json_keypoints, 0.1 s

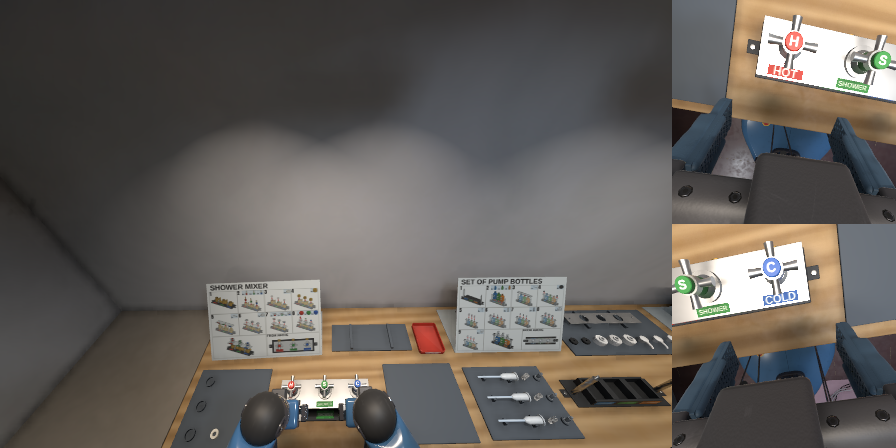R 322 -75 190, 29 0 -96, 0 -100 0, 94. L 322 126 190, 29 0 -96, 0 -100 0, 94. Base. Head -1 35. Camera 121 -1 921, 82 -2 -57, -2 -100 0
{"right": {"points": [287.1, -74.9, 305.2, 321.9, -17.9, 190.3, 321.5, -131.9, 190.2]}, "left": {"points": [287.3, 126.3, 304.9, 322.0, 69.0, 190.2, 321.7, 183.0, 189.8]}, "base": [0.0, 0.0, 0.000], "head": [-0.023, 0.605]}

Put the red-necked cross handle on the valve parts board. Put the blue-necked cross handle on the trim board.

{"right": {"points": [285.4, -75.5, 305.6, 320.3, -18.3, 190.9, 320.0, -132.3, 190.7]}, "left": {"points": [285.5, 125.8, 305.5, 320.4, 68.6, 190.8, 320.1, 182.6, 190.5]}, "base": [7.2, 3.0, -0.004]}
